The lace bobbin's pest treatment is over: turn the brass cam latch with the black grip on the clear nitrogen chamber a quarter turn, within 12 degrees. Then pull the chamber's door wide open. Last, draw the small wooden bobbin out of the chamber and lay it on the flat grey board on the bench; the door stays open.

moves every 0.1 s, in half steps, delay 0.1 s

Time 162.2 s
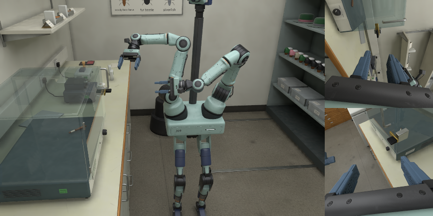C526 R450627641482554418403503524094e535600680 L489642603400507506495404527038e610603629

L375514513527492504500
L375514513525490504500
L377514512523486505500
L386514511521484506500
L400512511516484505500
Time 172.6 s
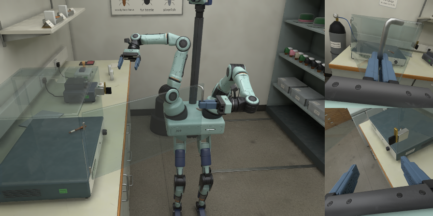C526 R450627641482554418403503523094e535600680 L545632523400497491491500600010e602622602

L541500397500474500500
L529498418499478503500
L520498440499482503500
L510498467
L503500484500494500500
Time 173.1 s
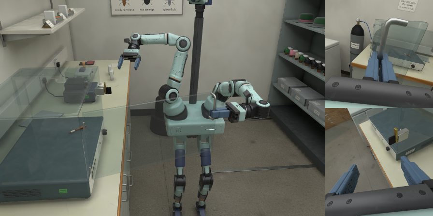C526 R450627641482554418403503523094e535600680 L554632502403497475475500597010e604639592

hold
hold
L499500498
L499500498500498500518
hold
hold
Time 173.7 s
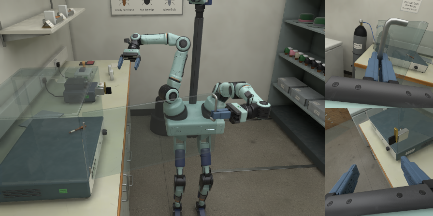C526 R450627641482554418403503523094e535600680 L554632501404496473473500596018e604641591

L500498500
L503498501
L519500506
L542502511
L572502520499496498500e527464523
